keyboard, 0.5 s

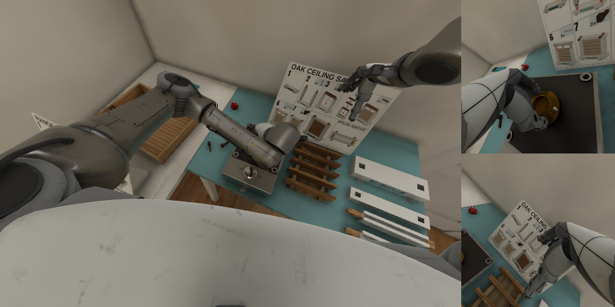R 357 349 365, 0 100 0, 17 0 98, 104, tips 9 -10 133, 25 112 135, 7 113 135, -11 113 131. L 139 579 358, 0 100 0, 25 0 -97, 51, tips 13 -17 134, 26 -84 135, 7 -84 135, -11 -46 60. Base. Head 10 62. Camera 664, 0 88 47, 100 0 0

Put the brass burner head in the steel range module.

L> f1 z9 thumb -1 27 4 index 2 -19 2 middle 0 -15 2
